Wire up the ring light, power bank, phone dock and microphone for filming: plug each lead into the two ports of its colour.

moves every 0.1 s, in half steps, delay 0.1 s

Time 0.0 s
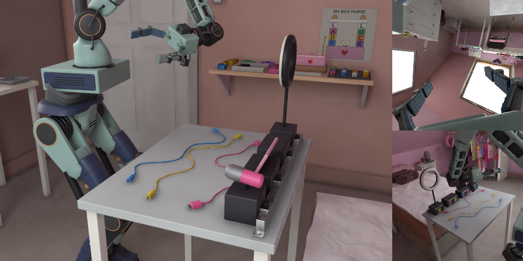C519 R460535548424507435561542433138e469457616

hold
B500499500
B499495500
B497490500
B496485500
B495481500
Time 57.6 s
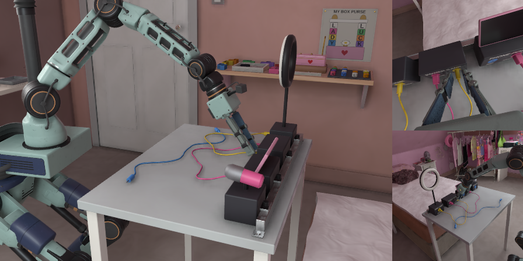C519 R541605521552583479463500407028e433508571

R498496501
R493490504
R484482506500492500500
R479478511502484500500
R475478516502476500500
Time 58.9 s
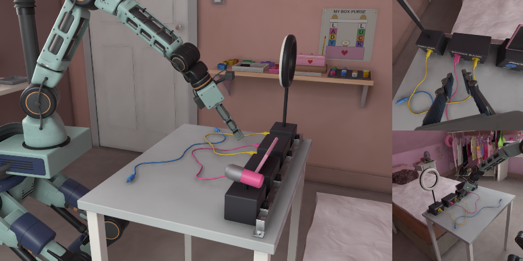C519 R531598536555583508514500401028e420495553

R490498539502462500500
R490500541502462500500
R490502541500464500500
R490502541500464500500
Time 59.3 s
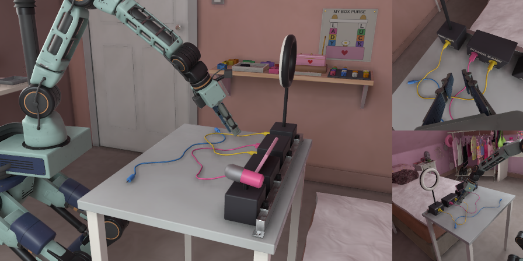C519 R529598545551583523541500409028e420495550

R490502541500462500500
R492502541502462500500
R492502541502464500500
R492502541500464500500
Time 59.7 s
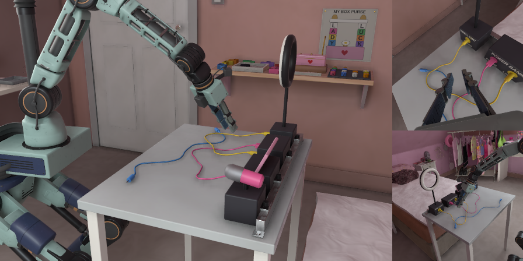C519 R527598554543583536565500424028e422497547

R492502541500464500500
R492504541500464500500
R492504541500462500500
R491504543502462500500
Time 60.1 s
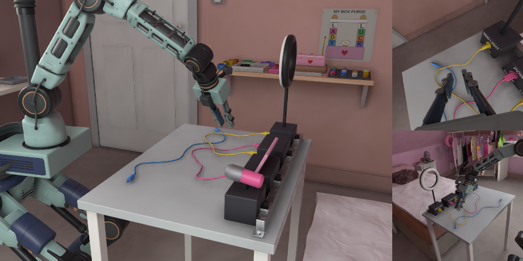C519 R525599563531583546583500444028e427499546

R494504542502464500500
R494506542500464500500
R493508544500464500500
R493508544502464500500e531526510
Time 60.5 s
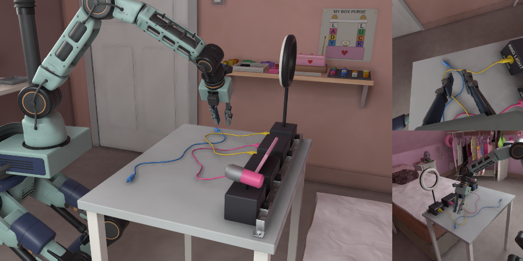C519 R523600572517583553595500469028e433504546

R494510542502464500500e532528512
R494512542500464500500
R494514540500462500500
R493514535500462498500
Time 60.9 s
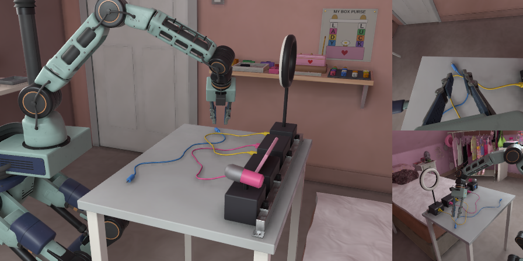C519 R522602581502583556600500496028e440510548

R495514528502466499500
R499510522502470500500
R501510513500476500500
R500506508500484500500
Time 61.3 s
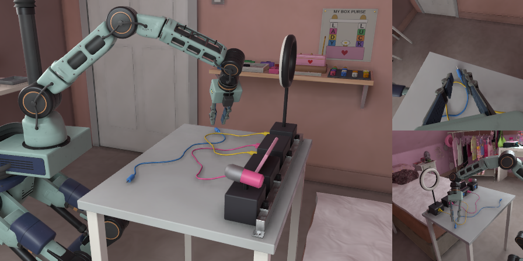C519 R521605588487583555597500522028e447517550

R499502504500492500500
hold
hold
hold
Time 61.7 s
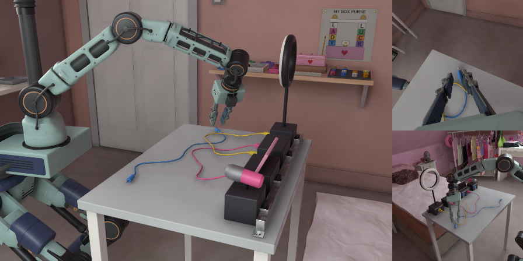C519 R521606589483583554595500530028e449520550

R501506502
R503512503
R503520505
R501524504
R500524506
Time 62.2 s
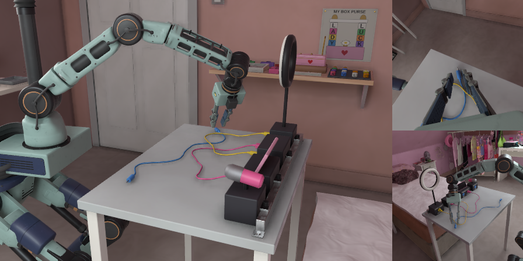C519 R521608589483583554595500530028e450522551

R501520504
R500514502
hold
hold
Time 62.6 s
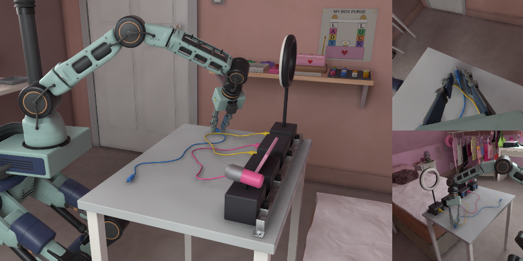C519 R521612590483583554595500530028e451523551

R500500500500500500472
hold
hold
hold
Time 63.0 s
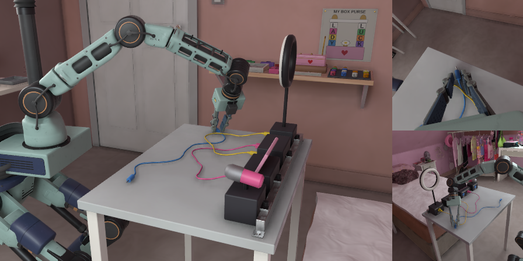C519 R521613590483583554595500530018e451523551

hold
hold
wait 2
R498498500
R496494501
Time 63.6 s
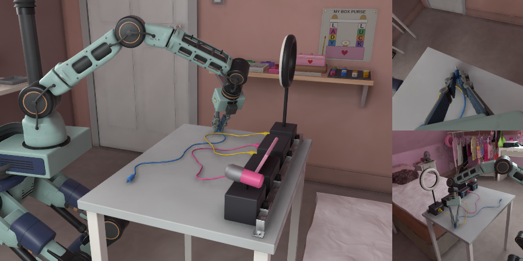C519 R521613590483583554595500530012e451523551

R494486500500508500500
R492482500500516500500
R486476497500524500500
R482474491500532500500
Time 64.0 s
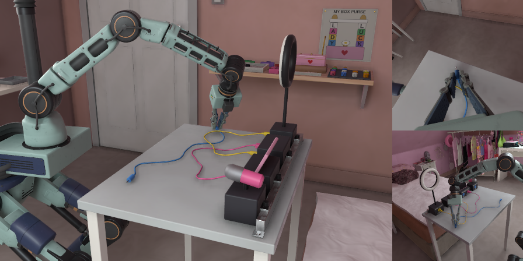C519 R520610590488583555597500522012e448519551

R475470483500536500500
R471474474500536500500e438442501
R470478466500536500500
R467482461500536502500
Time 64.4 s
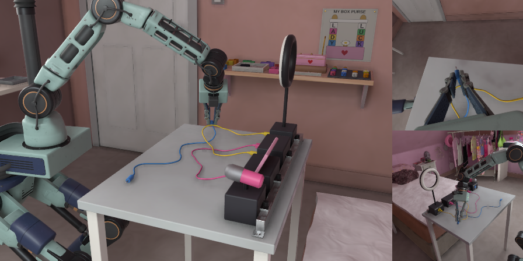C519 R514604586503582557600499495012e436506550

R469484453500536502500
R470488449500536502500
R477490445500536502500
R484492440498536501500
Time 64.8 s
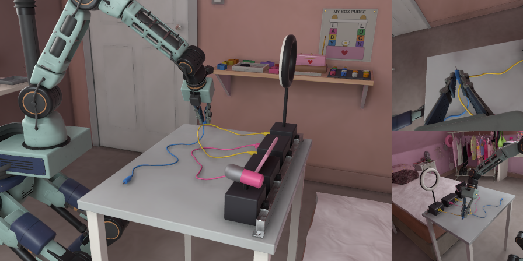C519 R507601576518582554595500468012e422497548

R491494438498536501500
R495496437500536500500
R502498436500536500500
R505498439498536500500
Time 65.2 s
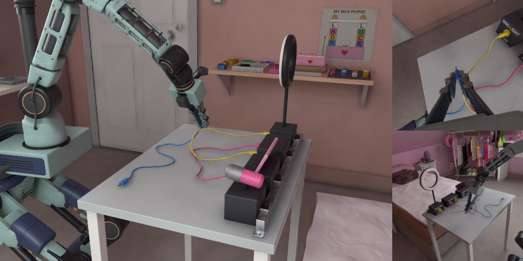C519 R505599562532582547582500443012e413492546

R509498440498536500500
R511500439500536500500
R513500439500536502500
R513500441498536501500
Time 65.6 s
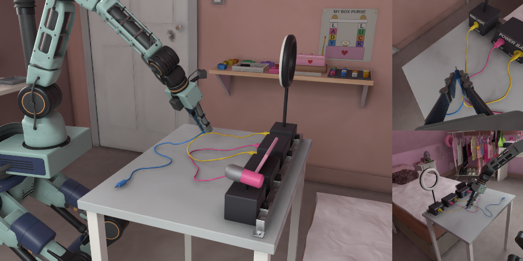C519 R507599549544582536564500423012e409490545

R513500441498538500500
R513500439500538500500
R513500439500536500500
R515500442498536500500
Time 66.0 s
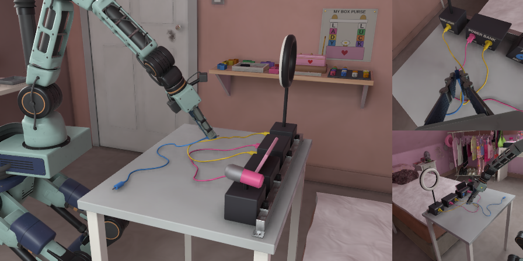C519 R510599535552583523540500408012e407490544

R515500442498536500500
R515500442500536500500
R515502442500536500500
R515504442498538500500
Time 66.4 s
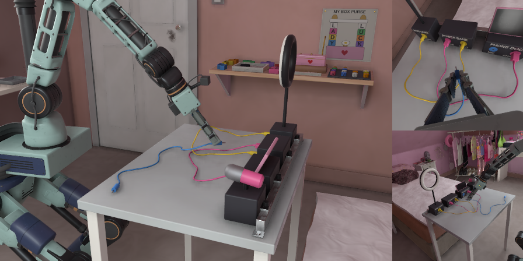C519 R513599523556583508514500401012e408490545

R517506440498538500500
R517508442500538500500e530512522
R518514445500536500500
R519518451498534500500
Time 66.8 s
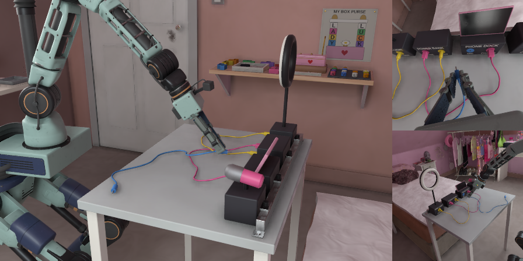C519 R517601510556583492485500401012e412492548

R519522459498532500500
R520524470498526500500
R519518480500516500500
R517508488500508500500
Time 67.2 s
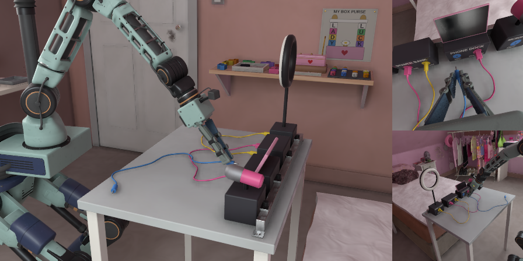C519 R521606502553583480465500406012e421496553

R512502495
hold
hold
hold
hold
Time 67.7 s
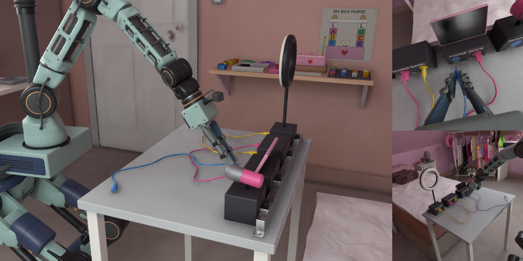C519 R523606501552583479463500407012e425498554

R503498497
R508498494
R511498490502502500500
R511498490
R511496490
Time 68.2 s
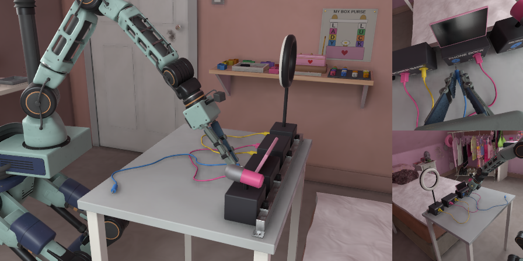C519 R524606500552583479462500407012e426499554

R511498490
R510500492
R510500494
R507500498
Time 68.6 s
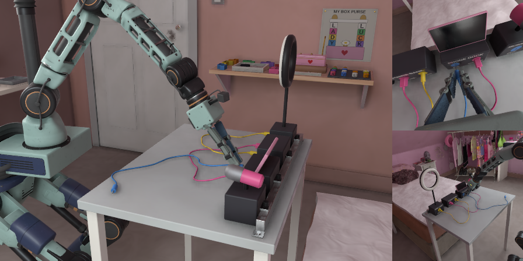C519 R527605498552583479462500408012e428500553

R507498498
R507498498
R507500498500500502500
R511498497
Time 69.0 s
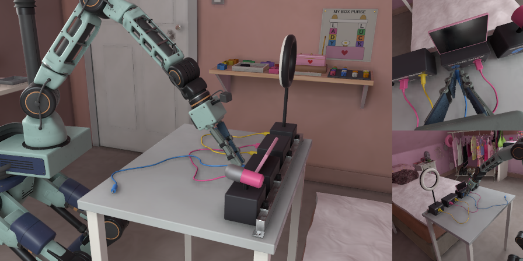C519 R528605497552583479462500407012e429501553

R514498495
R516498494
R518498492497500495500
R518498492498500493500
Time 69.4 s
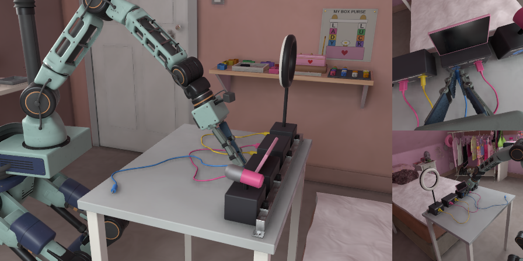C519 R529605497550584479462500408012e431503553

R523498489
R528498488496502491500
R530498487
R528496488496500491500
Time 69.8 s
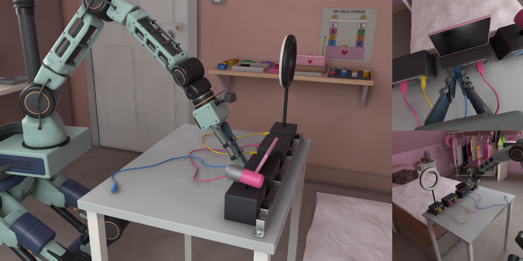C519 R530606496551583479462500408012e431503553

R526496488
hold
hold
R517496492497500495500
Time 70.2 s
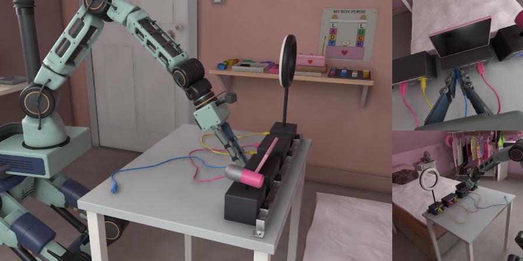C519 R531606496552583479462501407012e432503552

R509496496498500500500
R502496499
R498496500
R496496499
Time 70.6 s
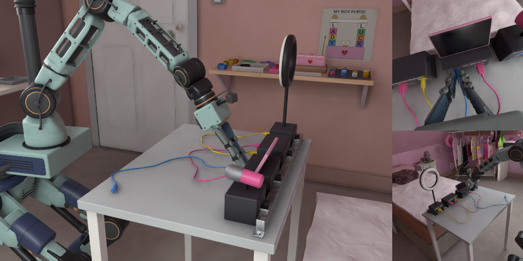C519 R531606496551583479462500407012e432503553

hold
hold
R496496501500502500516
hold
hold
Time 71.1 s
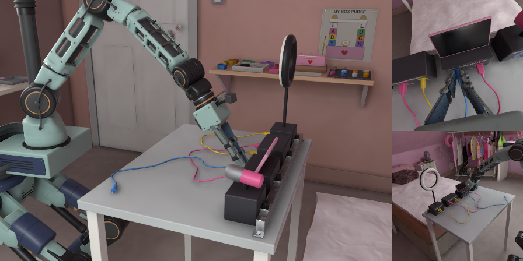C519 R531606496552583479462500408013e431503553

R500502500
hold
hold
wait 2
R491490504
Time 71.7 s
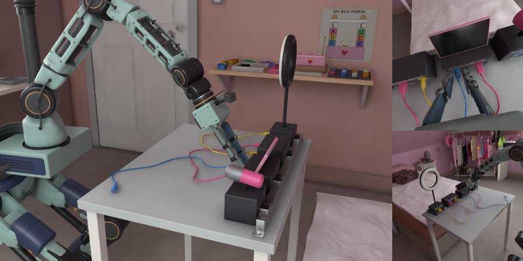C519 R530605496551583478461500408028e431502553

R480480507
R457470508500506500500
R435470502500516500500e452472535
R417474495500526500500e447474546
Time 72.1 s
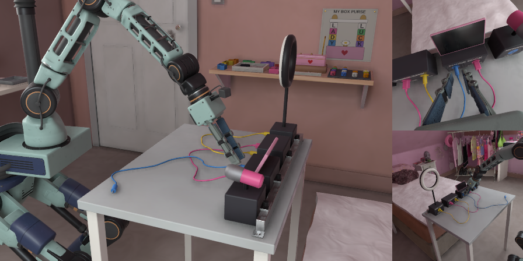C519 R525602497551583477460500408028e426499555

R406486489500534500500e450480551
R401496483500538502500e456488553
R398500478500540502500e463496557
R397504476500540502500e472504561
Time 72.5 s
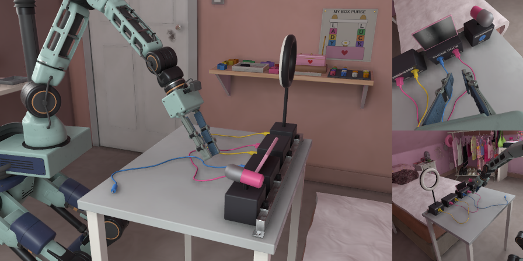C519 R506598495545583467440500420028e414494565

R399504477500538502500e478510564
R403504478500538502500e485516566
R401504477500540502500
R401504475498540501500
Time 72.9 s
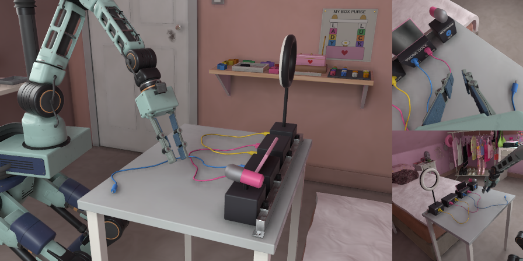C519 R484598491534583456420501440028e408495577

R401504475498540501500
R403510476500540500500
R409514477500538502500
R420518480498538501500
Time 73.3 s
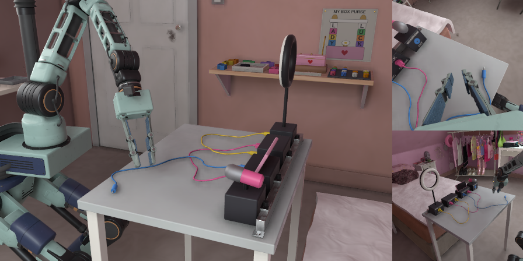C519 R463600486520583447406501465028e407499588

R434520483498538501500
R453520488500532502500
R469518492500526502500
R483510496500518502500
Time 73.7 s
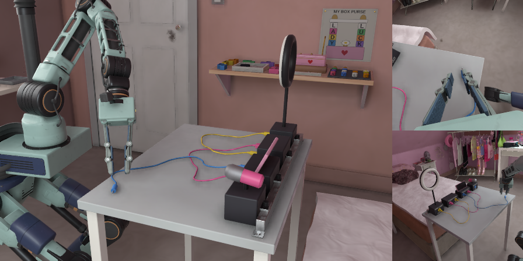C519 R448604482506582443400501491028e414507595

R492504498
R498502500500502500500
hold
hold
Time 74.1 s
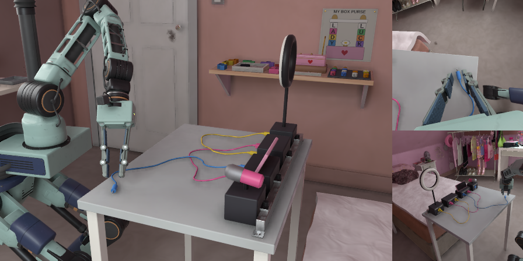C519 R446605482500582443400500499028e418511597

R502506500
R502512500
R500520500
R500524500
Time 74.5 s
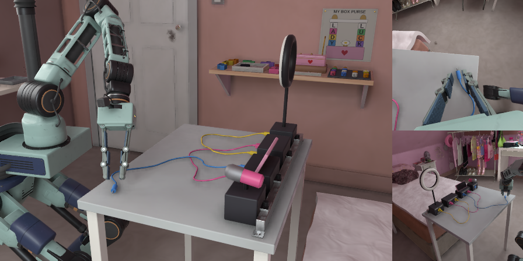C519 R446607482500582443400500499028e419511596

R500522498
R501518496
R500512498
R500506500
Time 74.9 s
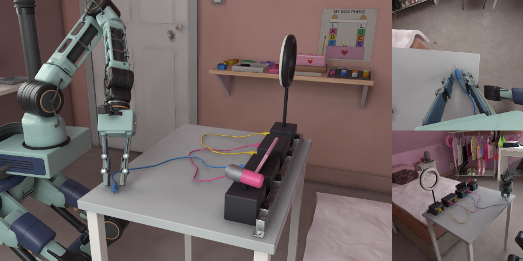C519 R446612481500582443400500499028e421510594

hold
hold
R500500500500502500472
hold
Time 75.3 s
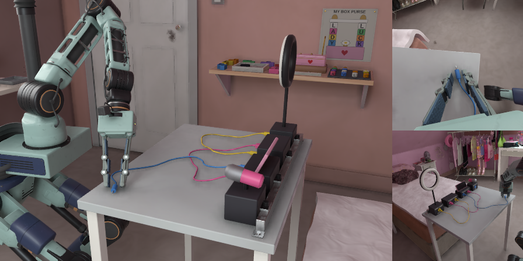C519 R446612481500582443400500499028e421510593

hold
hold
hold
hold
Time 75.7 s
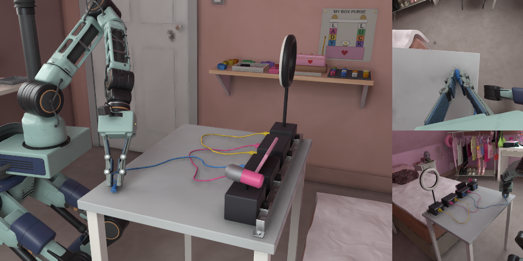C519 R446612481500582443400500500012e422511594

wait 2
R500490498
R504480499500498500500
R514468495500492500500
R525462492500484500500
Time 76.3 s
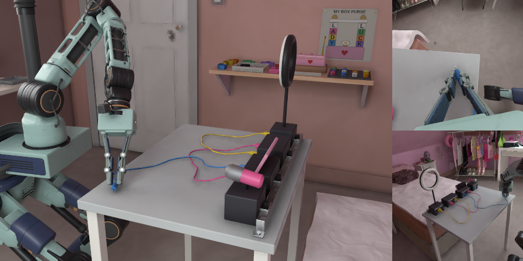C519 R446610481500582443400500499012e421510594

R539466485500474500500
R554474481500466500500
R562484476500464500500
R564492475500462500500
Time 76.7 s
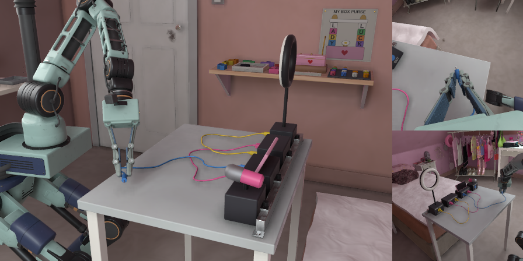C519 R455603478510582444402500481012e415503588

R564498477500462500500
R564500477500462498500
R564500475500462498500
R566500475500462498500
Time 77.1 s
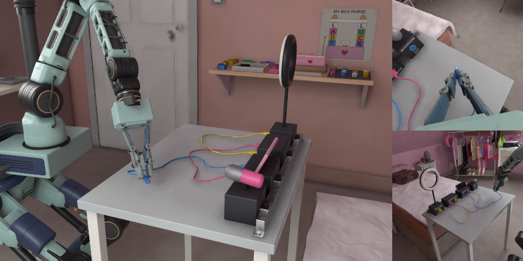C519 R468602473525583449411499455012e412494569

R566500477500462498500e491486411
R566500475500460498500e500494419
R566500475500460498500e507500423
R566502475500462498500
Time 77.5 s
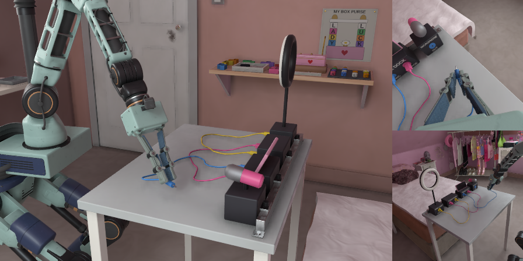C519 R483602467538582458427499431012e411491550

R566504477500462498500
R561508478500462498500
R554514483500468498500
R545520487502474499500
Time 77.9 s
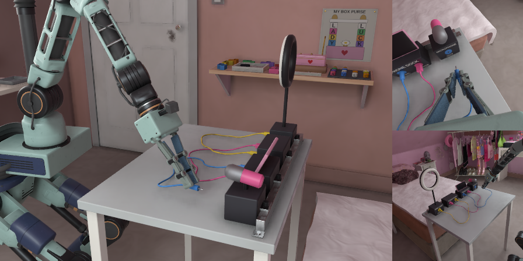C519 R497603461549582471449499414012e415494536

R533516490502482500500
R523508491500492500500
R513502497
R504502499
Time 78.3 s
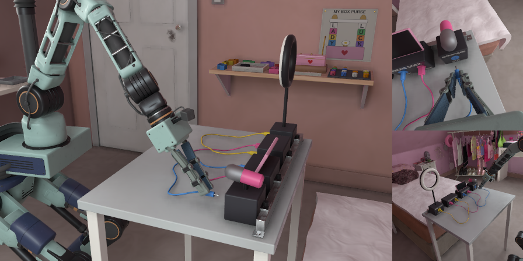C519 R504606458552582478461500408012e420498528

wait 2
R500500500
hold
R500500500500498500500
hold
